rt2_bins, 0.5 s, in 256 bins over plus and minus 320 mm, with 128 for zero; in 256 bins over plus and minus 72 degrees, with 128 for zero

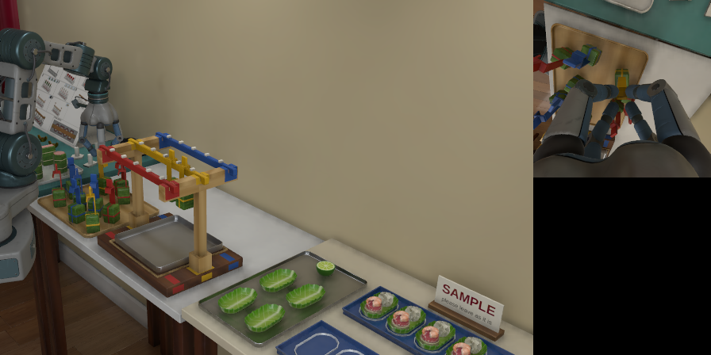R 390 368 147, 0 0 -100, 100 -7 0, 23, tips 0 -21 158, 21 0 157, 0 21 157, -21 0 157. Base. Camera 234 -1571 879, 31 87 -39, 95 -32 3

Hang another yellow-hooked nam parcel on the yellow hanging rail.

0 128 128 124 128 128 128 235 128 130 128 125 128 128 128 126 128 130 128 128 128 128 128
